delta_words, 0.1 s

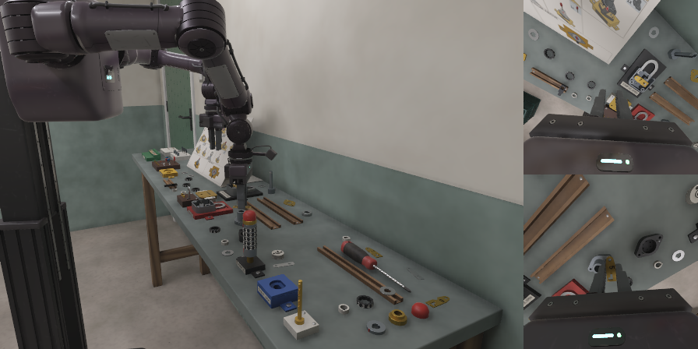R -58 340 967, 1 100 -2, -12 -2 -99, 18. L -175 240 1324, 0 100 0, 83 0 -55, 18. Base. Camera 411, 0 26 97, 100 1 0

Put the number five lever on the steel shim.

R left 20 away 17 ccw 21 close 5 L right 0 B500500500
